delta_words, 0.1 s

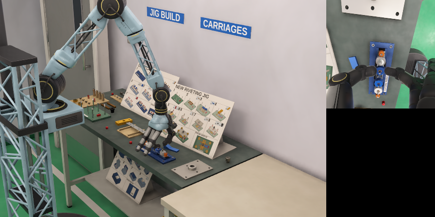R -10 947 1912, 0 100 0, -77 0 -64, 18, tips 0 -22 158, 30 123 159, 0 19 160, -30 122 160. Base. Camera 1011, 0 36 93, 100 0 0

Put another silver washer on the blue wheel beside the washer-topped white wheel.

R left 21 up 11 away 37 ccw 9 tipleft 1 open 1t500500500i500501499m500500500r500504497 B500500500
